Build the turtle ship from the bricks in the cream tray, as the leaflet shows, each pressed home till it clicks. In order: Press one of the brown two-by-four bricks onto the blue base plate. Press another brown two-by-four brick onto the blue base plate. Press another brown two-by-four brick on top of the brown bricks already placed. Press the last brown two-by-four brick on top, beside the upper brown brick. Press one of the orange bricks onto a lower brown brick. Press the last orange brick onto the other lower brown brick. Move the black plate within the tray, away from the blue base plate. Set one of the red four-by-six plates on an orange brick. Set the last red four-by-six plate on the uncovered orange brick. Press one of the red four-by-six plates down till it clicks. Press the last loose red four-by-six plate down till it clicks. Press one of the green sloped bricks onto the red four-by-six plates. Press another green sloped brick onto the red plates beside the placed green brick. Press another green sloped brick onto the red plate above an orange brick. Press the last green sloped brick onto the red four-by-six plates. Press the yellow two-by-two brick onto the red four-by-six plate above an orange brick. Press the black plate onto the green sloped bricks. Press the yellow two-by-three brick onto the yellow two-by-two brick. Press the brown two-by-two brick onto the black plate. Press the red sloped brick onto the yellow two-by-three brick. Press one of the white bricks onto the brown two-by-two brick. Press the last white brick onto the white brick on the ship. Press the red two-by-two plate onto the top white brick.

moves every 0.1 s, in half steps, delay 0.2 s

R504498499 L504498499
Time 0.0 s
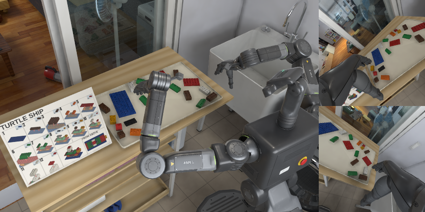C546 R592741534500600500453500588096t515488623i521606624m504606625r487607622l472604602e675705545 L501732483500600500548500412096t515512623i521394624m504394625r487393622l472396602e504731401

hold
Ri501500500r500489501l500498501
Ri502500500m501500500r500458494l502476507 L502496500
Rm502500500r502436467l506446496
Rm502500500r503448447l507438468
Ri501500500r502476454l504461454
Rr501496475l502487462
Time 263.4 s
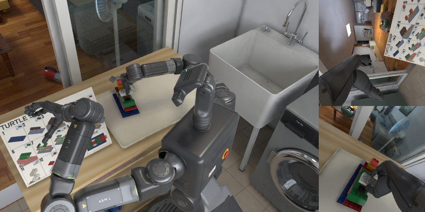C546 R469770540500600500463500593015t515526624i516567625m507545562r490543556l478542551e551732548 L409698413429563467552515416096t515512623i521394624m504394625r487393622l472396602e437715349

R504502499500500500500
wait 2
R504498499t501509498i501491498
Rt500499500i500499500
R504496499i500501500
R502494500t500498500i500501500
R502486500t500498500i500502500
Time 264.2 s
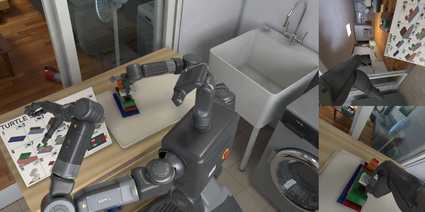C546 R469770539500600500463500593017t515525624i515568626m507545562r490543556l478542551e551732548 L409698413429563467552515416096t515512623i521394624m504394625r487393622l472396602e437715349

R502476502t500498500i500502500
R505460503t500492500i500508500m500499504r500499504l500499501
R504448511t500487500i500513500m500499506l500498505
R507448537t500483500i500517500m500500507r500498507l500499504
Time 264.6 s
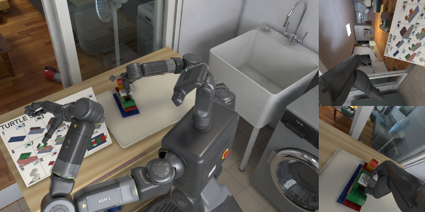C546 R469768539500600499463500593020t515523624i515571626m507545562r490543556l478541551e551731548 L409698413429563467552515416096t515512623i521394624m504394625r487393622l472396602e437715349

R511458565t500485500i500515500m500500506l500499503
R516486593500502500500t500490500m500500506r500500503l501499503
R519516608r500500502e543500512
R520552612500502500500r500500502l501499503
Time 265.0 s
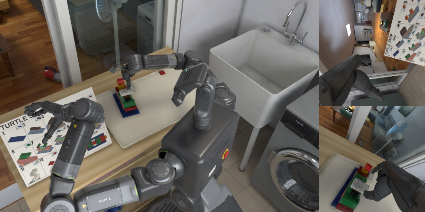C546 R470759548500600499463500593047t515505624i515589626m507544571r490541563l478540556e555727550 L409698413429563467552515416096t515512623i521394624m504394625r487393622l472396602e437715349

R518578604500502500500
R516596582502502500500r500500502
R511598557r500499501l500501501
R506586531
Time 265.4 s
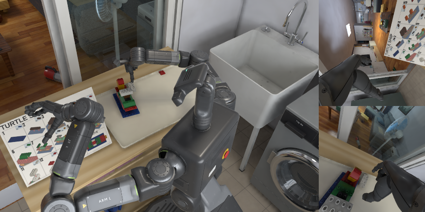C546 R473772570501600499465501594051t515502624i515591626m507544574r490541565l479538559e561732551 L409698413429563467552515416096t515512623i521394624m504394625r487393622l472396602e437715349

R505568515
R503542506e502512498
R502524502
R502510500
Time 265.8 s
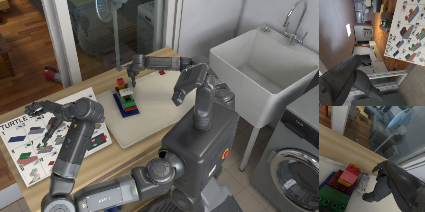C546 R474785575500600500465500594051t515502624i515591626m507544574r490540566l479539560e563738550 L409698413429563467552515416096t515512623i521394624m504394625r487393622l472396602e437715349

hold
hold
hold
hold
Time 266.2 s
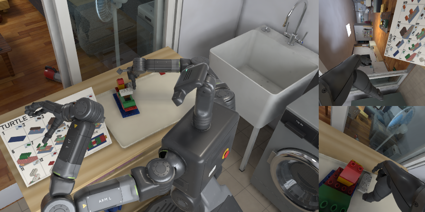C546 R474788575500600500465500594051t515502624i515591626m507544574r490540566l479539560e563738550 L409698413429563467552515416096t515512623i521394624m504394625r487393622l472396602e437715349

hold
R502496498
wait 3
R500514498
R500528498
R500534498
R500524500
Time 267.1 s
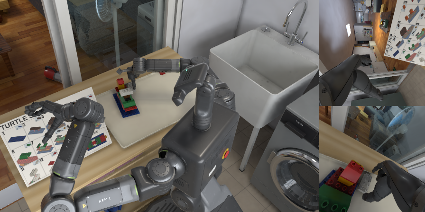C546 R474789575500600500465500594051t515502624i515591626m507544574r490540566l479539560e562739550 L409698413429563467552515416096t515512623i521394624m504394625r487393622l472396602e437715349

R502514500
hold
hold
hold
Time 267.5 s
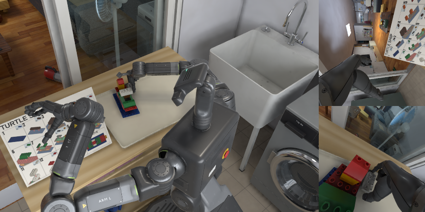C546 R474794575500600500465500594051t515502624i515591626m507544574r490540566l479539560e562740550 L409698413429563467552515416096t515512623i521394624m504394625r487393622l472396602e437715349

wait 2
Rt500503500i500499499
Rt500505500i500497500
Rt500505500i500496500
Rt500505500i500494500
Rt500505500i500495500
Ri500495500
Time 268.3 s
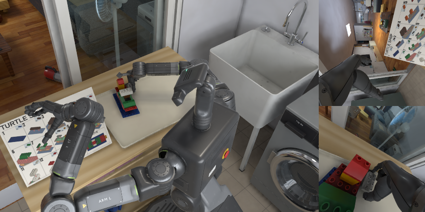C546 R474794575500600500465500594045t515507624i515588625m507544574r490540566l479539560e562740550 L409698413429563467552515416096t515512623i521394624m504394625r487393622l472396602e437715349

Rt500504500i500495500
Rt500502500i500496500
Rt501509500i501490500m500500498r500501498l500500498
Rt501516499i501484499m500500497r500500497
R502496500t501518499i501483499m500500497l501500497
R502488500t501519498i501482498m500500497r500500497
